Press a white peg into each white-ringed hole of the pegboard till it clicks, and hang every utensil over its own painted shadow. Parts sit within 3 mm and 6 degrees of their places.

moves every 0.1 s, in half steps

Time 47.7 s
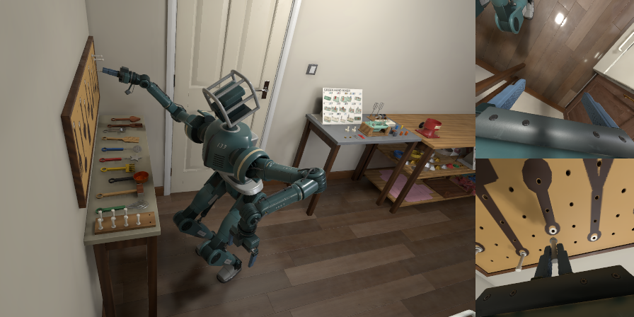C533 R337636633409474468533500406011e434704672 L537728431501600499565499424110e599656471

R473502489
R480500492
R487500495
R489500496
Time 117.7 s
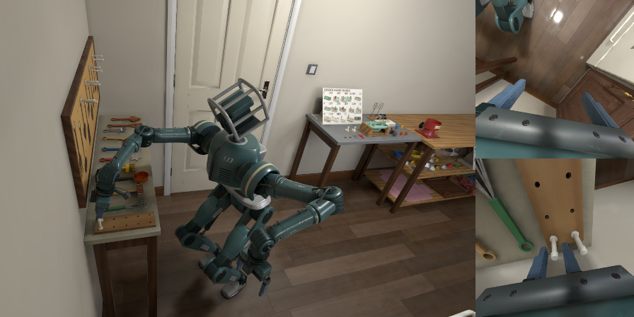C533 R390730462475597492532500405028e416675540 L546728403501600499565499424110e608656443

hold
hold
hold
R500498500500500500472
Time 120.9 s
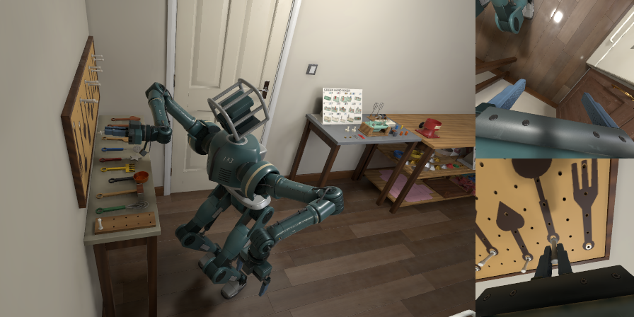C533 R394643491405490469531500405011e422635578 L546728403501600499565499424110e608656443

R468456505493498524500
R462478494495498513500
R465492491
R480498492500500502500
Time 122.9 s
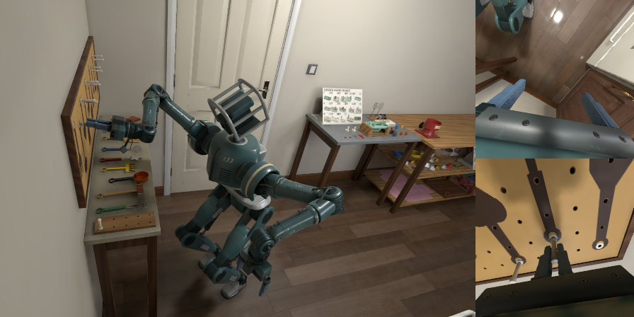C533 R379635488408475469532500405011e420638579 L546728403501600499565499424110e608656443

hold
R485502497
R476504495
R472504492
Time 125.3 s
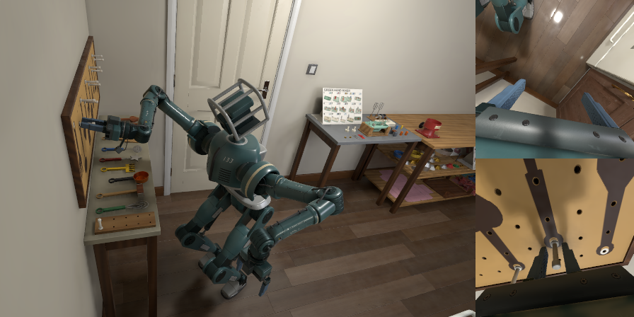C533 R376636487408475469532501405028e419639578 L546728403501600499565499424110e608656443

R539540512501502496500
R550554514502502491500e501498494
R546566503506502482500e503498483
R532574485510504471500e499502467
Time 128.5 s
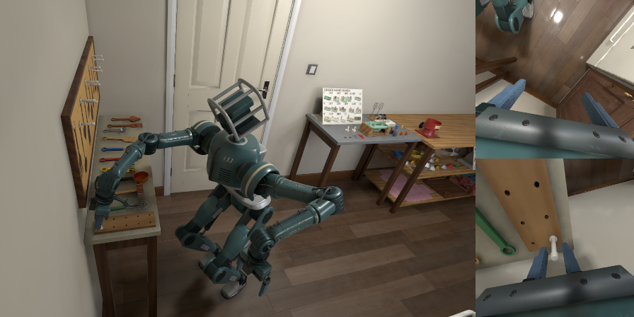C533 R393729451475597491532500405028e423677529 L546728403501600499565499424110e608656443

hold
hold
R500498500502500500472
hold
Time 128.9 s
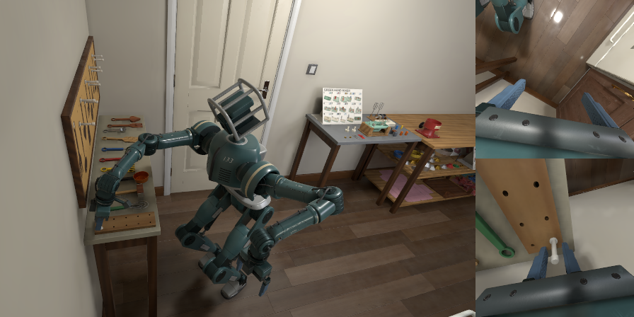C533 R393731451475597491532500405028e423678529 L546728403501600499565499424110e608656443

R502500500500500500500
hold
hold
hold
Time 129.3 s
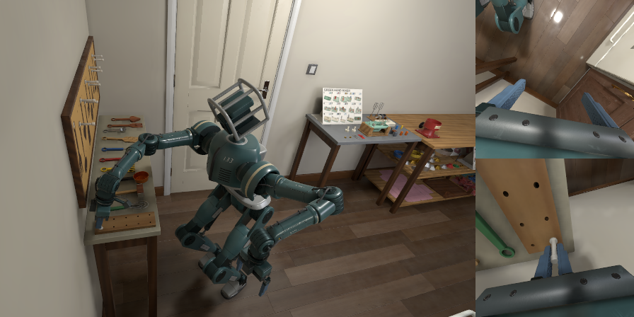C533 R393731451475597492532500405011e423677529 L546728403501600499565499424110e608656443

hold
hold
R500490500
R500476500
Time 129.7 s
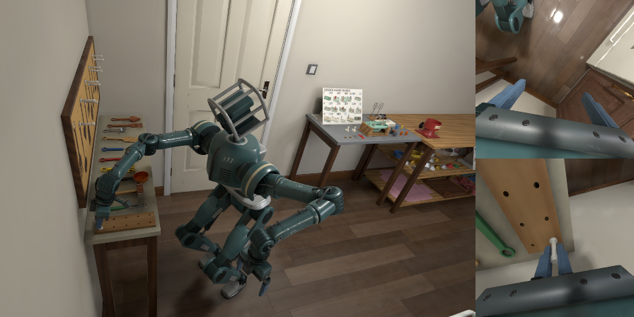C533 R393730452475597492532500405011e423677529 L546728403501600499565499424110e608656443

R500464500498500502500
R500456500497500507500
R503442504494502518500
R509424506490504531500
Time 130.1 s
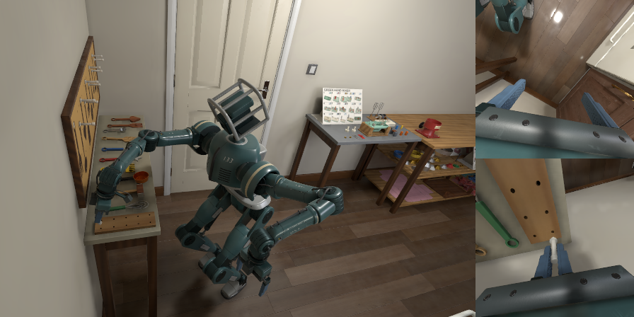C533 R394721452470595490532500405011e422672531 L546728403501600499565499424110e608656443

R519410510488506541500e493432536
R526400515486506548500e501426533
R525394519484506552500e509424531
R519390521484504552500e516430525
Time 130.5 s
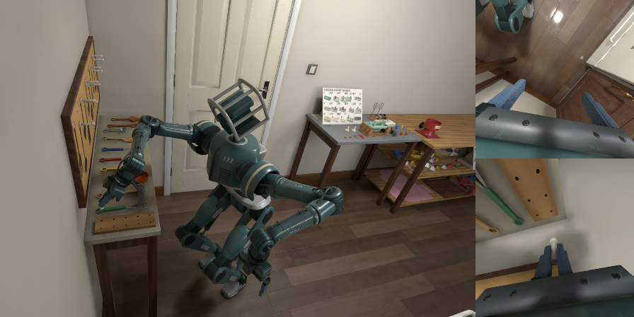C533 R398700455440578482528500404011e422658539 L546728403501600499565499424110e608656443

R510384518486504552500e521434522
R500378518486502552500e523438522
R492374518487500554500e523442524
R490372520485500554500e522446528
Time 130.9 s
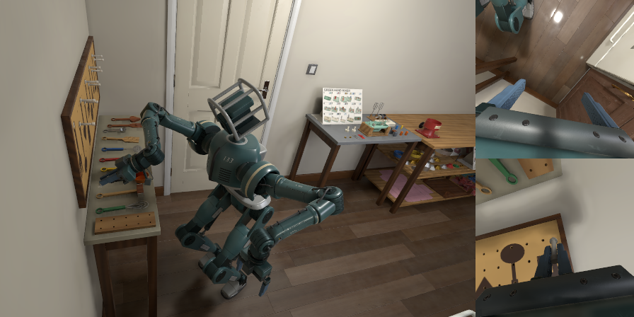C533 R399675459415547476527500404011e426644544 L546728403501600499565499424110e608656443

R494370522484498552500e523450532
R501368524484496552500e523450534
R510368529484496552500e522452538
R515370532484496550500e522456538
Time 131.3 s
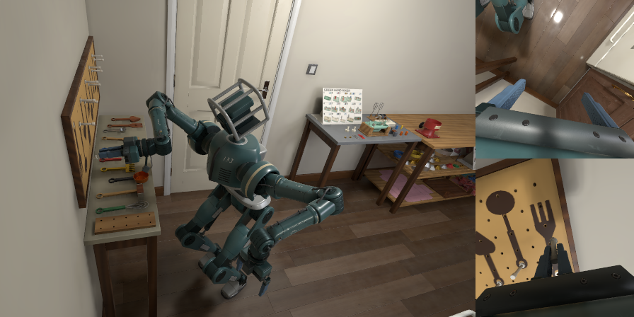C533 R399651463405514472529500404011e431634551 L546728403501600499565499424110e608656443

R512380528487496546500e520464537
R505396522488496539500e515474532
R488422511490496531500e505486522
R473450499492496522500e497498513
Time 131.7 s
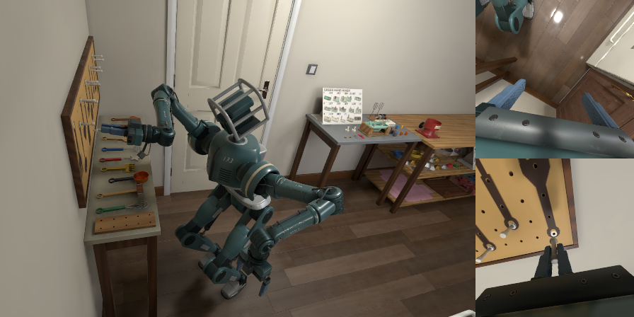C533 R401627468407482469531500405011e434628558 L546728403501600499565499424110e608656443

R463474491
R465490489499500504500
R478498492
hold
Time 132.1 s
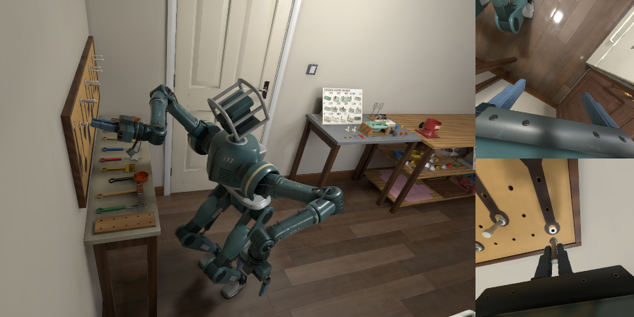C533 R394622467409474469532500405011e432629558 L546728403501600499565499424110e608656443

hold
hold
hold
R489502496500498500500
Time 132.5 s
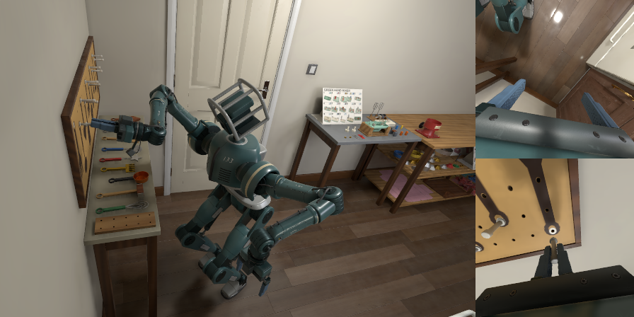C533 R394622467409474469532500405011e432630558 L546728403501600499565499424110e608656443

R478504492
R474504491
R480500492
R487498495
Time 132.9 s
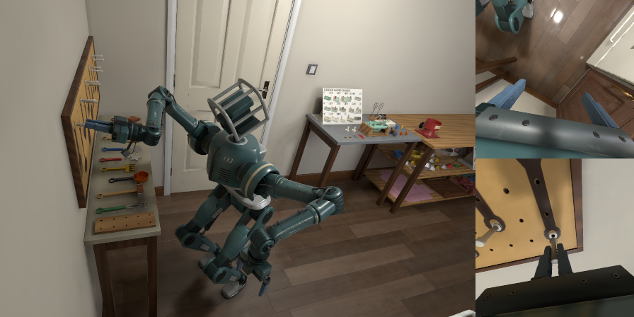C533 R389622465409474468533500406011e431631557 L546728403501600499565499424110e608656443

R489500496
R489500498
R489500498
R493500497
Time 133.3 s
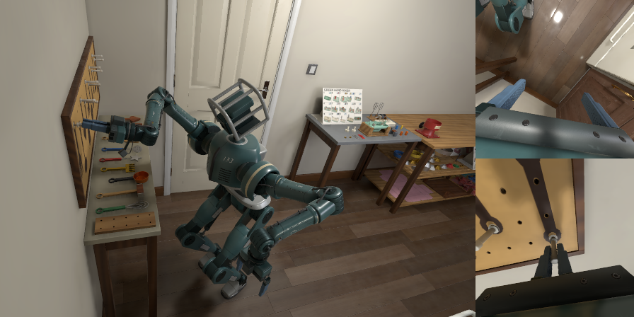C533 R387623465409474468533500406011e430632557 L546728403501600499565499424110e608656443

hold
hold
R487500497e502498500
R478502492e501500496
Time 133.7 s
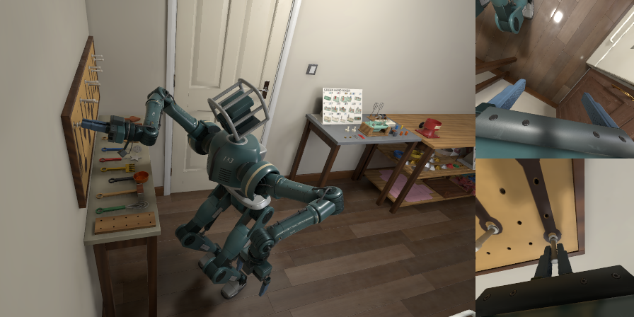C533 R387622464409474468533500406011e430632556 L546728403501600499565499424110e608656443

R474502491
R465504489
R459506488
R461508490
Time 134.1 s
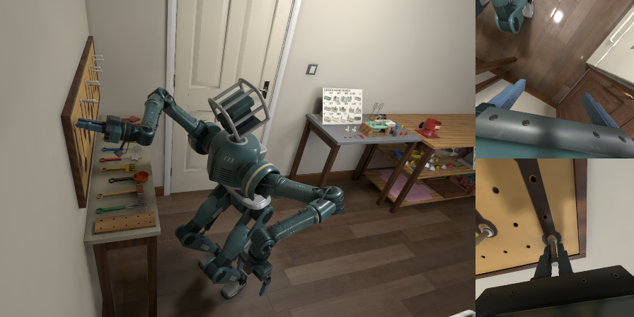C533 R385622463409473468533500406012e430633555 L546728404500600499565499424110e608656443

R467508491502500500500
R474508495
R487506499
R501504504
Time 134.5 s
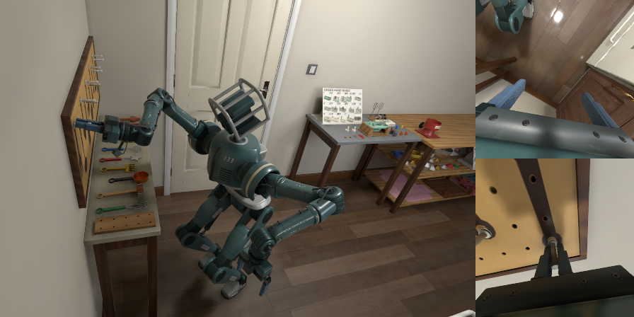C533 R383622463409473468534501406011e430633555 L546728404500600499565499424110e608656443

R503502504
hold
hold
R502500502500500500517
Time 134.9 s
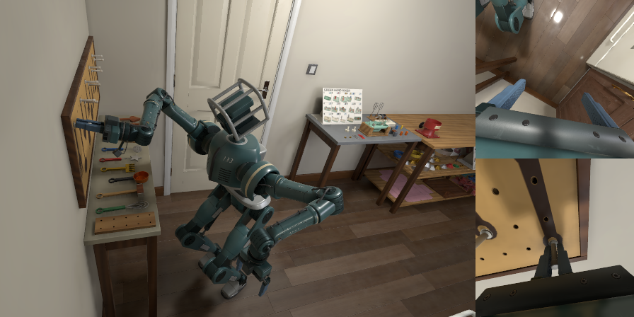C533 R383622463409474468533501406011e429633556 L546728403501600499565499424110e608656443

R500500500
hold
hold
hold
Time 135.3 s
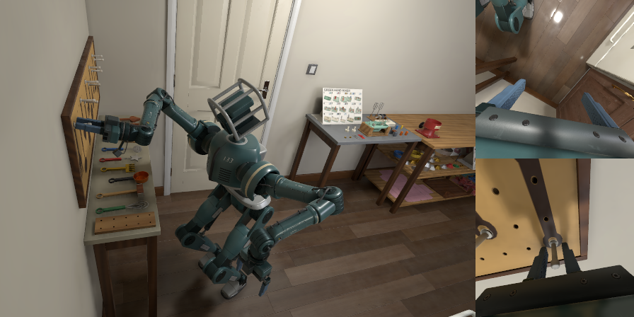C533 R383622463409474467533501406028e429633556 L546728403501600499565499424110e608656443

hold
hold
hold
R509510504500500500532
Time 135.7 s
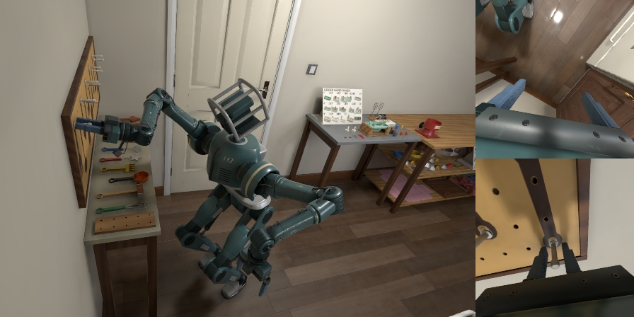C533 R383622463409474468533501406028e429633556 L546728403501600499565499424110e608656443

R522522510e505496503
R538536515e506494507
R545548521501500496500e502494508
R540556535502502489500
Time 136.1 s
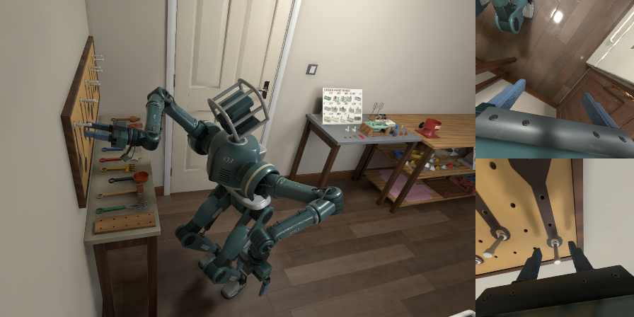C533 R390629466409475467534501406057e430632557 L546728403501600499565499424110e608656443

R525560552505502483500
R503564573507502476500
R484566591510502471500e471508584
R471564604510502469500e472514600
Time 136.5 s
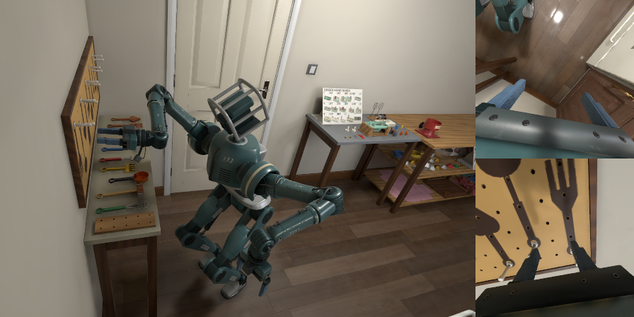C533 R393641477406488467533500406060e425633569 L546728403501600499565499424110e608656443

R465562607509502467500e474522608
R463562608511502467500e476534611
R465560607511502467500e483542614
R468560609511502467500e489552615
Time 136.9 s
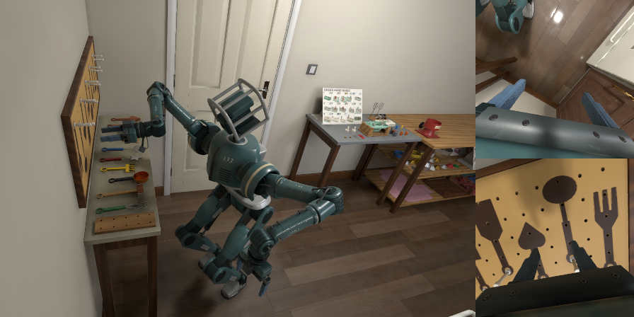C533 R385656503406515468532500405060e420640593 L546728403501600499565499424110e608656443

R470558609509502467500e495560613
R470558609510500469500e498576609
R470556609510500469500e501592602
R468556609509500467500
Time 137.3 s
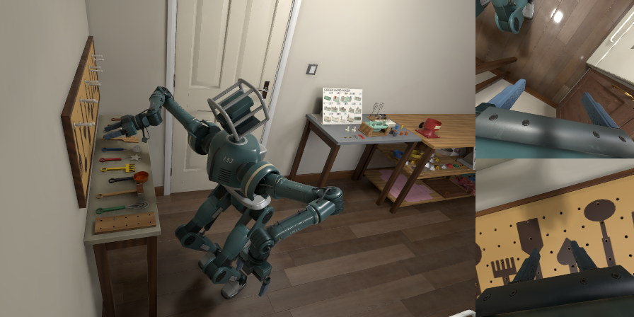C533 R379668525412538470532500405060e420656616 L546728403501600499565499424110e608656443

R467554607510500469500
R473546594509500474500
R480540578508500478500
R485530556505500487500
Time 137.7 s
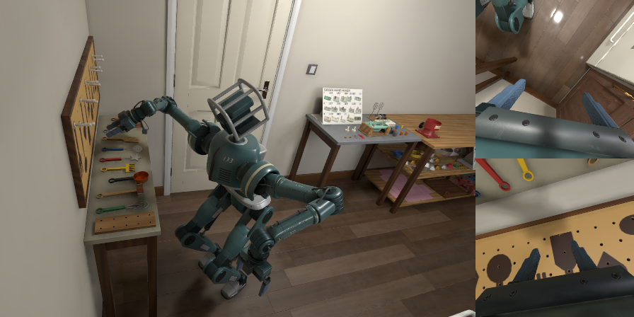C533 R373678545422556472533499405060e424673630 L546728403501600499565499424110e608656443

R490520539505500493500
R496510519
hold
hold
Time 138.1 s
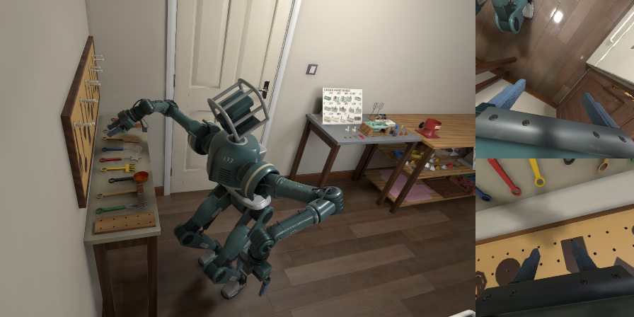C533 R372681550424559473533500406060e425678633 L546728403501600499565499424110e608656443

hold
B499498500
B497493500
B495486500
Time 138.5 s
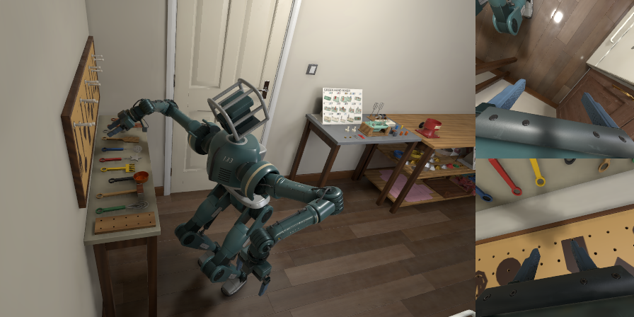C533 R371680551424559474533500405060e425678634 L546728404501600499565499424110e607656444

B492479500
B490473500
B488468500
B487466499
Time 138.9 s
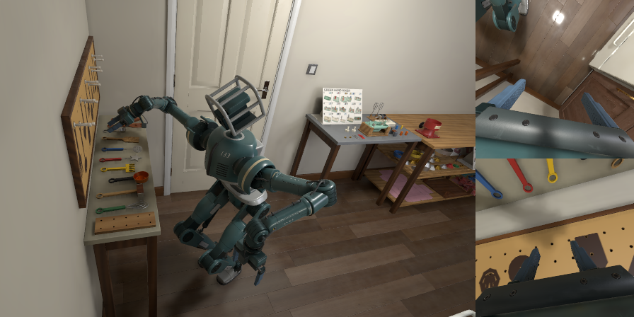C533 R367680562424559474533500405060e421678645 L542728415501600499565499424110e604656455

B486465499
B487467500
R500500500 B488470500
B490474500
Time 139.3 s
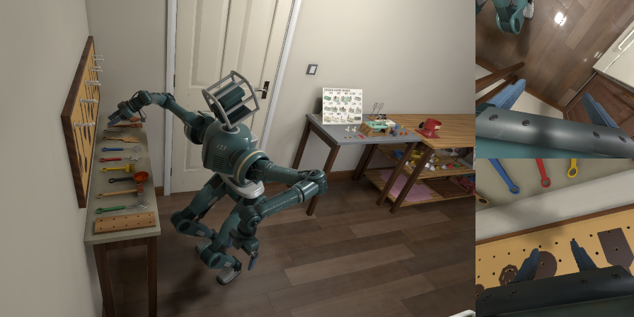C533 R362681576424559474533500405060e416678659 L536728429501600499565499424110e598656469

B492480500
B495487500
B498494500
hold
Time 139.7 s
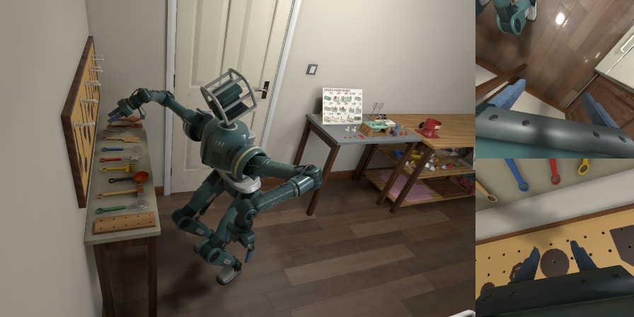C533 R360681583424559473533500405060e414678665 L534728436501600499565499424110e596656475

hold
hold
hold
R497506513500500498500
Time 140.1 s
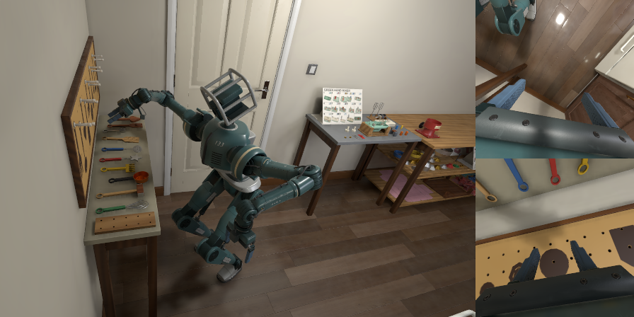C533 R360681582424559474533500405060e414678665 L534728435501600499565499424110e596656475

R491512526501500496500
R483524546504502489500
R478536562507502484500
R472550580508502478500
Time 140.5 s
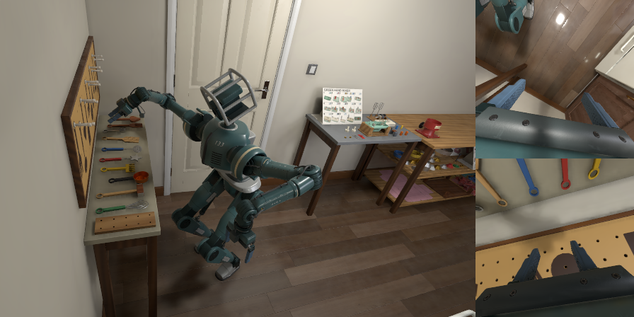C533 R357685591428565476532500405060e417684668 L534728435501600499565499424110e596656475

R468562591508502472500
R465568595510502469500
R465568595510502471500
R467564597510502471500e514530507
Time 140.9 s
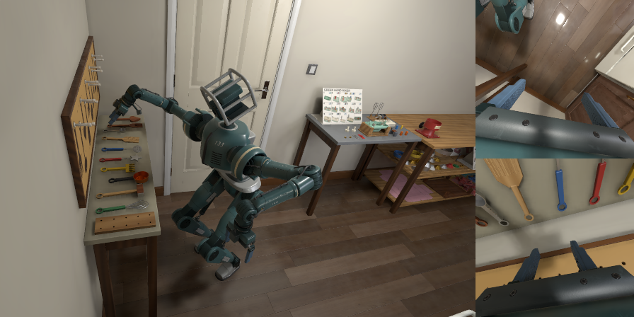C533 R350699611442580481531499405060e422693672 L534728435501600499565499424110e596656475

R470560600510502469500
R469554605510502469500
R472550608510500471500
R473544606511500473500
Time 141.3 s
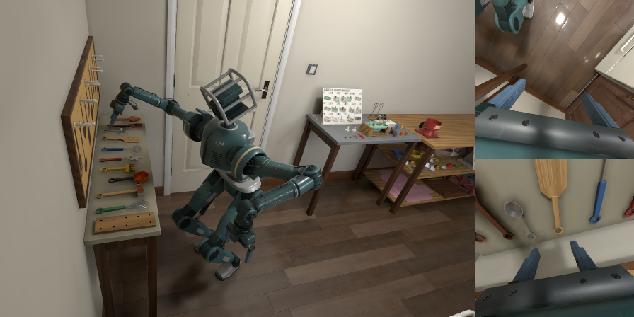C533 R344710630459590486530499405060e423695673 L534728435501600499565499424110e596656475

R475542595509500474500
R479548574510500478500
R484554550508500482500
R489548527506500489500
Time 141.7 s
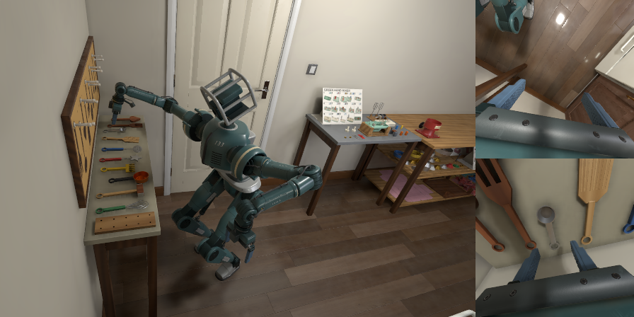C533 R339721649478597492531499405060e421691672 L534728435501600499565499424110e596656475

R494536509503500493500
R498520500
hold
hold
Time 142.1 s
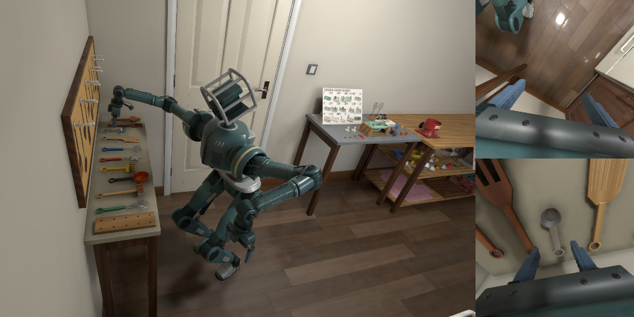C533 R339727650481598493531500405060e420690671 L534728435501600499565499424110e596656475

hold
hold
hold
R500500498
